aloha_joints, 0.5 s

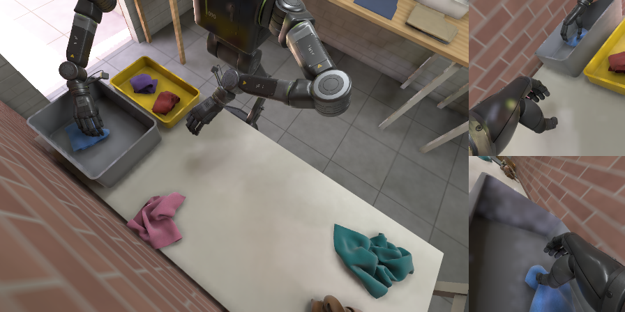R joints 77 38 -111 57 -5 32 82, 609 -193 70, 20 31 -93, 51 78 37, 49, tips 15 15 125, 21 79 126, 4 79 125, -13 79 121, -27 81 109. L joints 96 55 -123 138 21 -56 87, 374 139 148, 14 -6 -99, -91 38 -15, 50, tips 15 -14 124, 21 -79 125, 4 -79 125, -13 -80 122, -27 -82 110. Torso joints 350. Base. Camera 709 492 892, -38 -20 -90, -60 80 7
[1.683, 0.959, -2.147, 2.402, 0.362, -0.976, 1.523, 0.52, 0.015, -0.014, 0.124, 0.021, -0.079, 0.125, 0.004, -0.079, 0.125, -0.013, -0.080, 0.122, -0.027, -0.082, 0.110, 1.347, 0.666, -1.933, 0.998, -0.082, 0.565, 1.433, 0.51, 0.015, 0.015, 0.125, 0.021, 0.079, 0.126, 0.004, 0.079, 0.125, -0.013, 0.079, 0.121, -0.027, 0.081, 0.109, 0.350, 0.000, 0.000, 0.000]

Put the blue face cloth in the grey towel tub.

[1.683, 0.959, -2.147, 2.402, 0.362, -0.976, 1.523, 0.52, 0.015, -0.014, 0.124, 0.021, -0.079, 0.125, 0.004, -0.079, 0.125, -0.013, -0.080, 0.122, -0.027, -0.082, 0.110, 1.468, 0.706, -2.044, 1.143, -0.118, 0.441, 1.571, 0.64, 0.015, 0.009, 0.125, 0.021, 0.085, 0.126, 0.004, 0.085, 0.125, -0.013, 0.086, 0.121, -0.027, 0.087, 0.109, 0.350, 0.000, 0.000, 0.000]
